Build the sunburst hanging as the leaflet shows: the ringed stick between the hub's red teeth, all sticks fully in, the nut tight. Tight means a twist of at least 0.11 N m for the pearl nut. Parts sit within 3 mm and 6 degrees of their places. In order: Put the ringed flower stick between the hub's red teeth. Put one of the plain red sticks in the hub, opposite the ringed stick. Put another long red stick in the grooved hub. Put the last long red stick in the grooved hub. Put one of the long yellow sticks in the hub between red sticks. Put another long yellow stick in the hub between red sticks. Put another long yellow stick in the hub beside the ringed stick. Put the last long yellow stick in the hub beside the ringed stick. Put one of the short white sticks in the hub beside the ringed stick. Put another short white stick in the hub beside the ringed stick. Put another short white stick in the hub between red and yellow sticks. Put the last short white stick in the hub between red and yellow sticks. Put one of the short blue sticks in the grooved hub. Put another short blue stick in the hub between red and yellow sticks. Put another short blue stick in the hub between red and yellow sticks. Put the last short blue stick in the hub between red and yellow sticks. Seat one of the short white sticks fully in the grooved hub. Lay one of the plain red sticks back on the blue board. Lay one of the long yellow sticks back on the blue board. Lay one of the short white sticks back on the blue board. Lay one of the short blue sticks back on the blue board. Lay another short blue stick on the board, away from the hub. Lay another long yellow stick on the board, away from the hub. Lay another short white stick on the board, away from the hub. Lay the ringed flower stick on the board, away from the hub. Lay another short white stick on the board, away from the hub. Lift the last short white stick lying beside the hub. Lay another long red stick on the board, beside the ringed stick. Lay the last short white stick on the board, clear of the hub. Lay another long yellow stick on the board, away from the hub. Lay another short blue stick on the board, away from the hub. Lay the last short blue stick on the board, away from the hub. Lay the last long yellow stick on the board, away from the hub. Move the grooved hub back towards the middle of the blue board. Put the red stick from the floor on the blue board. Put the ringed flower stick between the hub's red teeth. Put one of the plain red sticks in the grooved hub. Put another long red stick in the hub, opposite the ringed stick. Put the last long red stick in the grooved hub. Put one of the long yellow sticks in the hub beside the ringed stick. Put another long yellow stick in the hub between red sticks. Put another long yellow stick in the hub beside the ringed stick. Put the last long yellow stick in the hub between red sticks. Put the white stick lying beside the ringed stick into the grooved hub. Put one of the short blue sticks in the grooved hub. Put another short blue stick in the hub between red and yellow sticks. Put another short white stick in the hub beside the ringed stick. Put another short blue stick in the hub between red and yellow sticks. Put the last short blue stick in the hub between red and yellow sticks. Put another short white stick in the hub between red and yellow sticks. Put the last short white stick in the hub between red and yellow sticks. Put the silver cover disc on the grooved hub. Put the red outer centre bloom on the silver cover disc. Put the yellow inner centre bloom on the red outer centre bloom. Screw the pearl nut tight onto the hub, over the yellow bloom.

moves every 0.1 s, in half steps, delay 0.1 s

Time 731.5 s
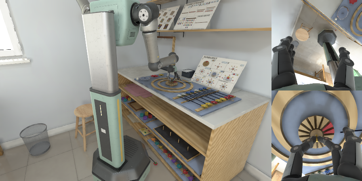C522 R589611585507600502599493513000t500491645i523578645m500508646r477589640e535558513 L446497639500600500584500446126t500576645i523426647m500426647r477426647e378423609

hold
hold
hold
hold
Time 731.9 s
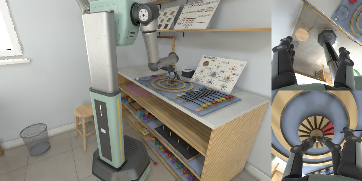C522 R589611585507600502599493513000t500491645i523578645m500508646r477589640e535558513 L446497639500600500584500446126t500576645i523426647m500426647r477426647e378423609

hold
hold
hold
Rt500512495m500481490
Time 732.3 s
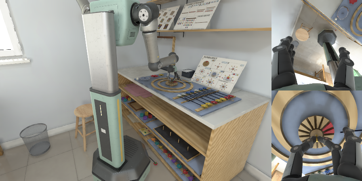C522 R589611585507600502599493513000t500491645i523578645m500508646r477589640e535558513 L446497639500600500584500446126t500576645i523426647m500426647r477426647e378423609

hold
hold
hold
hold
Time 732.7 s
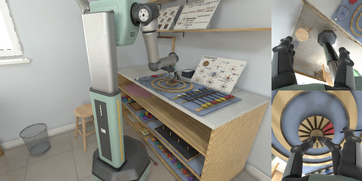C522 R589611585507600502599493513000t500491645i523578645m500508646r477589640e535558513 L446497639500600500584500446126t500576645i523426647m500426647r477426647e378423609

hold
hold
hold
hold
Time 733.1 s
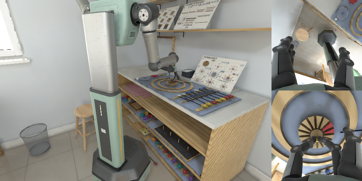C522 R589611585507600502599493513000t500491645i523578645m500508646r477589640e535558513 L446497639500600500584500446126t500576645i523426647m500426647r477426647e378423609

hold
hold
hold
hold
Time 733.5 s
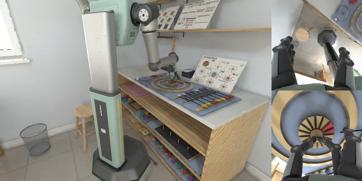C522 R589611585507600502599493513000t500491645i523578645m500508646r477589640e535558513 L446497639500600500584500446126t500576645i523426647m500426647r477426647e378423609

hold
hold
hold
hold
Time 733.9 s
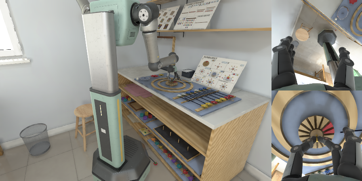C522 R589611585507600502599493513000t500491645i523578645m500508646r477589640e535558513 L446497639500600500584500446126t500576645i523426647m500426647r477426647e378423609

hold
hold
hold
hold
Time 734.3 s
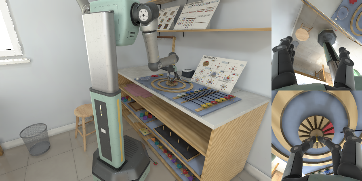C522 R589611585507600502599493513000t500491645i523578645m500508646r477589640e535558513 L446497639500600500584500446126t500576645i523426647m500426647r477426647e378423609

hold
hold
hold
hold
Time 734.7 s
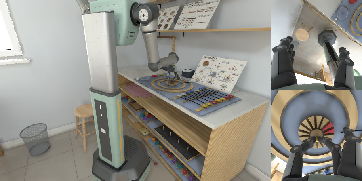C522 R589611585507600502599493513000t500491645i523578645m500508646r477589640e535558513 L446497639500600500584500446126t500576645i523426647m500426647r477426647e378423609

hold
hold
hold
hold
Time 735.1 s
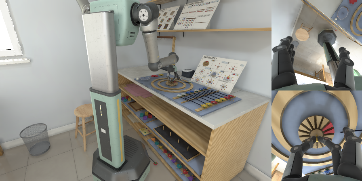C522 R589611585507600502599493513000t500491645i523578645m500508646r477589640e535558513 L446497639500600500584500446126t500576645i523426647m500426647r477426647e378423609

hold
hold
R499498498
hold
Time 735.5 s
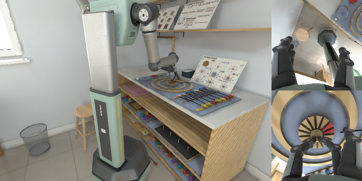C522 R589611585507600502599493513000t500491645i523578645m500508646r477589640e535558513 L446497639500600500584500446126t500576645i523426647m500426647r477426647e378423609

hold
R499500498
R498502496
R500504496
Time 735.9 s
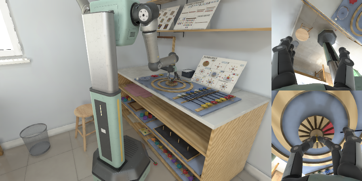C522 R589612585507600502599493513000t500491645i523578645m500508646r477589640e535558512 L446497639500600500584500446126t500576645i523426647m500426647r477426647e378423609

R501504497
R499506498
R499506498
R499498498
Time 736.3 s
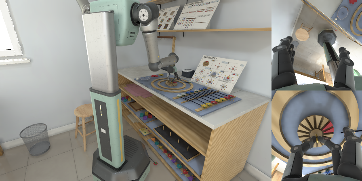C522 R589613585507600502599493513000t500491645i523578645m500509646r477589640e536558512 L446497639500600500584500446126t500576645i523426647m500426647r477426647e378423609

hold
hold
hold
hold
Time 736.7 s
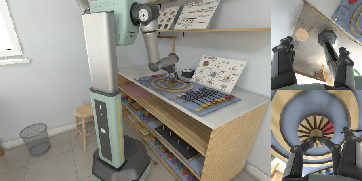C522 R589612585507600502599493513000t500491645i523578645m500509646r477589640e536558512 L447497639500600500584500446126t500576645i523426647m500426647r477426647e378423609

hold
hold
hold
hold
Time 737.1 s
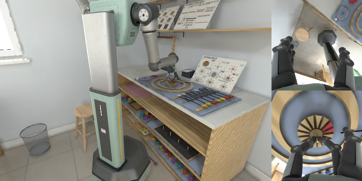C522 R589612585507600502599493513000t500491645i523578645m500509646r477589640e536558512 L446497639500600500584500446126t500576645i523426647m500426647r477426647e378423609

hold
hold
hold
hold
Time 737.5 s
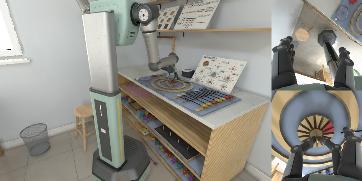C522 R589612585507600502599493513000t500491645i523578645m500509646r477589640e536558512 L446497639500600500584500446126t500576645i523426647m500426647r477426647e378423609

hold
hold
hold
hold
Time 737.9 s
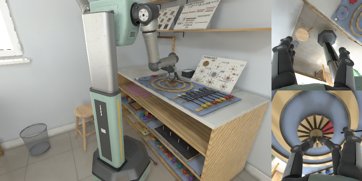C522 R589612585507600502599493513000t500491645i523578645m500509646r477589640e536558512 L446497639500600500584500446126t500576645i523426647m500426647r477426647e378423609

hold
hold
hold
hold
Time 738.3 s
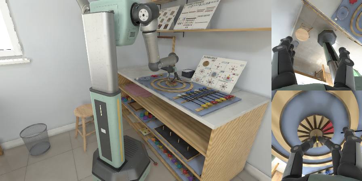C522 R589612585507600502599493513000t500491645i523578645m500509646r477589640e536558512 L446497639500600500584500446126t500576645i523426647m500426647r477426647e378423609

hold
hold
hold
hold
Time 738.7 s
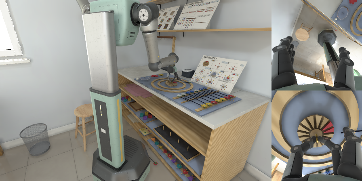C522 R589612585507600502599493513000t500491645i523578645m500509646r477589640e536558512 L446497639500600500584500446126t500576645i523426647m500426647r477426647e378423609

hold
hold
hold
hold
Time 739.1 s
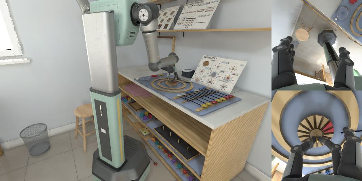C522 R589612585507600502599493513000t500491645i523578645m500509646r477589640e536558512 L446497639500600500584500446126t500576645i523426647m500426647r477426647e378423609

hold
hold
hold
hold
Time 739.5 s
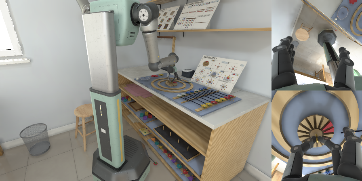C522 R589612585507600502599493513000t500491645i523578645m500509646r477589640e536558512 L446497639500600500584500446126t500576645i523426647m500426647r477426647e378423609

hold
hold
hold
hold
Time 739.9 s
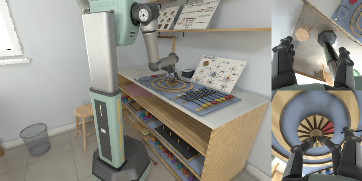C522 R589612585507600502599493513000t500491645i523578645m500509646r477589640e536558512 L446497639500600500584500446126t500576645i523426647m500426647r477426647e378423609

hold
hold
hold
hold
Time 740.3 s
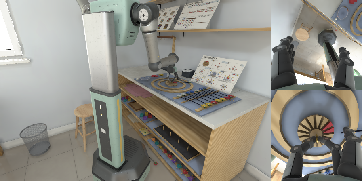C522 R589612585507600502599493513000t500491645i523578645m500509646r477589640e536558512 L446497639500600500584500446126t500576645i523426647m500426647r477426647e378423609

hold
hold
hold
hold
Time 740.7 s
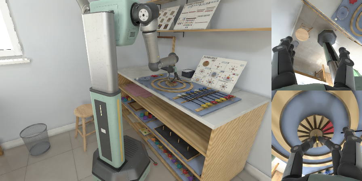C522 R589612585507600502599493513000t500491645i523578645m500509646r477589640e536558512 L446497639500600500584500446126t500576645i523426647m500426647r477426647e378423609

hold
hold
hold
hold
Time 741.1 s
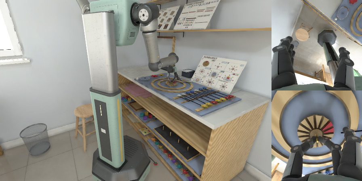C522 R589612585507600502599493513000t500491645i523578645m500509646r477589640e536558512 L446497639500600500584500446126t500576645i523426647m500426647r477426647e378423609

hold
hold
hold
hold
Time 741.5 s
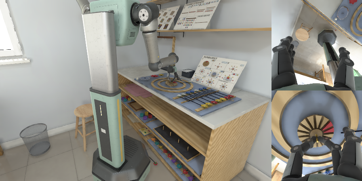C522 R589612585507600502599493513000t500491645i523578645m500509646r477589640e536558512 L446497639500600500584500446126t500576645i523426647m500426647r477426647e378423609

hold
R500498496
R502498495
R502498495t500512494m500482491
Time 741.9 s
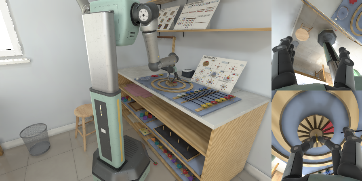C522 R589612585507600502599493513000t500491645i523578645m500508646r477589640e536559512 L446497639500600500584500446126t500576645i523426647m500426647r477426647e378423609

R502498495
R502498495
hold
R501500497
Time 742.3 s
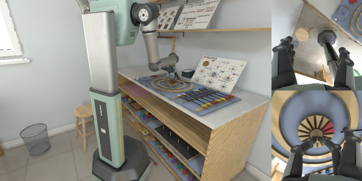C522 R589612584507600502599493513000t500491645i523578645m500509646r477589640e535559512 L446497639500600500584500446126t500576645i523426647m500426647r477426647e378423609

hold
hold
R500500500
hold
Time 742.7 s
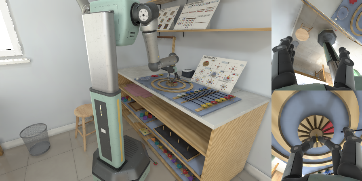C522 R590613584507600502599493513000t500491645i523578645m500509646r477589640e536559512 L446497639500600500584500446126t500576645i523426647m500426647r477426647e378423609

hold
R499498498
hold
hold
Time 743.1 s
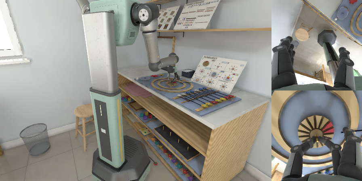C522 R589613584507600502599493513000t500491645i523578645m500509646r477589640e536559512 L446497639500600500584500446126t500576645i523426647m500426647r477426647e378423609

hold
hold
hold
hold
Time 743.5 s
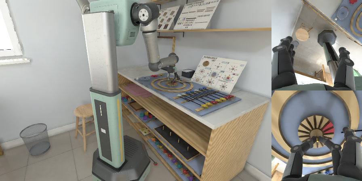C522 R589613584507600502599493513000t500491645i523578645m500509646r477589640e536559512 L446497639500600500584500446126t500576645i523426647m500426647r477426647e378423609

hold
hold
hold
hold
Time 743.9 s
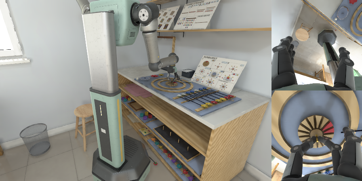C522 R589613584507600502599493513000t500491645i523578645m500509646r477589640e536559512 L446497639500600500584500446126t500576645i523426647m500426647r477426647e378423609

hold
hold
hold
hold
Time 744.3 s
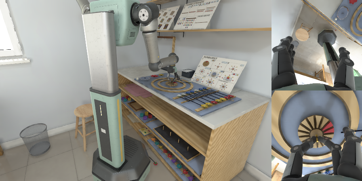C522 R589613584507600502599493513000t500491645i523578645m500509646r477589640e536559512 L446497639500600500584500446126t500576645i523426647m500426647r477426647e378423609

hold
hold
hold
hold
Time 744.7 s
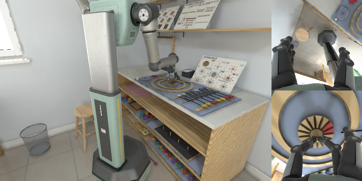C522 R589613584507600502599493513000t500491645i523578645m500509646r477589640e536559512 L446497639500600500584500446126t500576645i523426647m500426647r477426647e378423609

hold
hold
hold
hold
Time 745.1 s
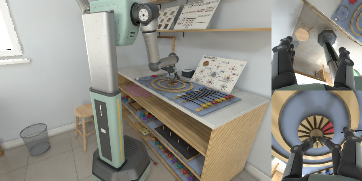C522 R589613584507600502599493513000t500491645i523578645m500509646r477589640e536559512 L446497639500600500584500446126t500576645i523426647m500426647r477426647e378423609

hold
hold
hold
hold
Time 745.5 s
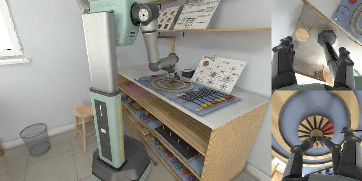C522 R589613584507600502599493513000t500491645i523578645m500509646r477589640e536559512 L446497639500600500584500446126t500576645i523426647m500426647r477426647e378423609

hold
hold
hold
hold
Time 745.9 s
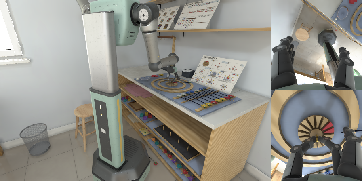C522 R589613584507600502599493513000t500491645i523578645m500509646r477589640e536559512 L446497639500600500584500446126t500576645i523426647m500426647r477426647e378423609

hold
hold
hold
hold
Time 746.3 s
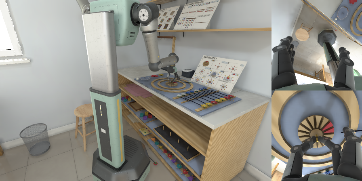C522 R589613584507600502599493513000t500491645i523578645m500509646r477589640e536559512 L446497639500600500584500446126t500576645i523426647m500426647r477426647e378423609

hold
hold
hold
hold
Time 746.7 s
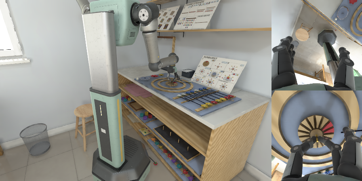C522 R589613584507600502599493513000t500491645i523578645m500509646r477589640e536559512 L446497639500600500584500446126t500576645i523426647m500426647r477426647e378423609

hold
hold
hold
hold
